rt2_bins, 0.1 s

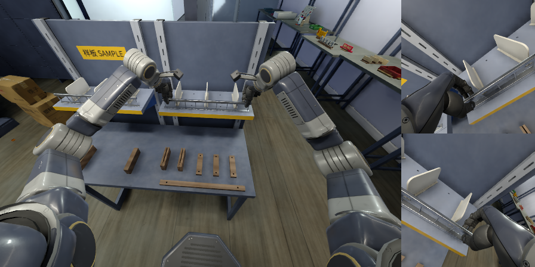R 640 -151 326, 7 0 -100, 100 0 7, 8, tips 15 35 124, 24 58 125, 7 58 125, -10 43 56, -22 42 51. L 639 200 324, 7 0 -100, -100 -1 -7, 8, tips 15 -34 124, 24 -57 125, 6 -57 125, -10 -43 56, -22 -41 51. Base. Camera 114 7 685, 67 6 -74, 8 -100 0

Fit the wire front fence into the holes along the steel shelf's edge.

0 127 128 133 128 128 128 193 128 123 128 128 132 128 128 133 128 128 127 130 127 128 129 127 128 133 128 128 128 189 128 133 128 128 123 128 128 123 128 128 129 130 127 128 129 128 128 128
